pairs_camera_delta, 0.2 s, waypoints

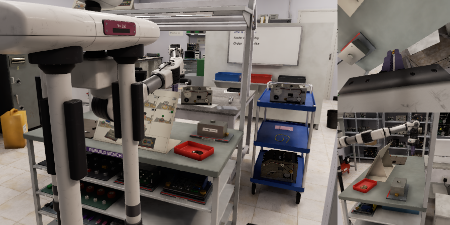R 35 -132 1650, 0 97 25, -68 -18 71, 8. Base. Camera 514, 1 -97 -25

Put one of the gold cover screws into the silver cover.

position x=+60 y=+7 z=-25 rotation rx=-0.1 ry=+0.2 rz=+0.0 grip=-7
